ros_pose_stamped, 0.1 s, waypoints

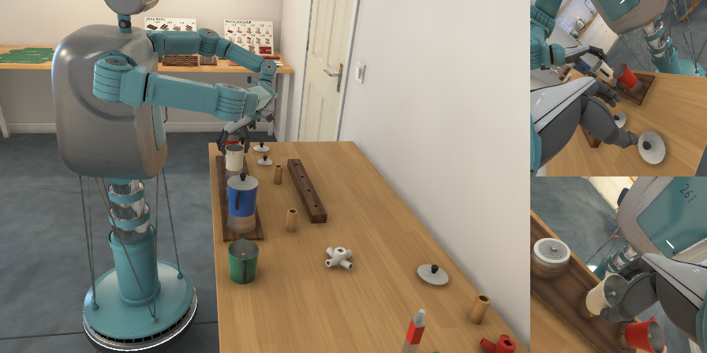R 389 -3 927, 0 0 -100, -99 -12 0, 63, tips 15 7 124, 21 84 125, 4 85 125. L 495 247 939, 0 0 -100, 43 90 0, 70, tips 16 -4 124, 21 -90 125, 4 -89 125. Base. Camera 281 -1303 1532, 15 87 -48, 99 -14 5
right_pose: {position: {x: 0.3890, y: -0.0032, z: 0.9271}, orientation: {x: -0.747, y: 0.665, z: 0.003, w: 0.001}}
right_gripper: {position: 0.0631}
right_thumb: {thumb_x: 0.0154, thumb_y: 0.0066, thumb_z: 0.1242}
right_index: {index_x: 0.0212, index_y: 0.0845, index_z: 0.1252}
right_middle: {middle_x: 0.0041, middle_y: 0.0848, middle_z: 0.1248}
left_pose: {position: {x: 0.4948, y: 0.2475, z: 0.9387}, orientation: {x: -0.223, y: -0.975, z: 0.002, w: 0.001}}
left_gripper: {position: 0.0702}
left_thumb: {thumb_x: 0.0156, thumb_y: -0.0041, thumb_z: 0.1242}
left_index: {index_x: 0.0208, index_y: -0.0896, index_z: 0.1251}
left_middle: {middle_x: 0.0038, middle_y: -0.0890, middle_z: 0.1254}
base: {forward: 0.0000, left: 0.0000, turn_left: 0.000}

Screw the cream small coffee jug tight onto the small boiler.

right_pose: {position: {x: 0.3892, y: -0.0032, z: 0.9269}, orientation: {x: -0.745, y: 0.667, z: 0.002, w: 0.000}}
right_gripper: {position: 0.0469}
right_thumb: {thumb_x: 0.0154, thumb_y: 0.0182, thumb_z: 0.1242}
right_index: {index_x: 0.0212, index_y: 0.0774, index_z: 0.1252}
right_middle: {middle_x: 0.0041, middle_y: 0.0816, middle_z: 0.1252}
left_pose: {position: {x: 0.4948, y: 0.2466, z: 0.9388}, orientation: {x: -0.227, y: -0.974, z: 0.000, w: -0.002}}
left_gripper: {position: 0.0714}
left_thumb: {thumb_x: 0.0158, thumb_y: -0.0041, thumb_z: 0.1242}
left_index: {index_x: 0.0208, index_y: -0.0902, index_z: 0.1250}
left_middle: {middle_x: 0.0039, middle_y: -0.0896, middle_z: 0.1253}
base: {forward: -0.0003, left: 0.0005, turn_left: 0.000}
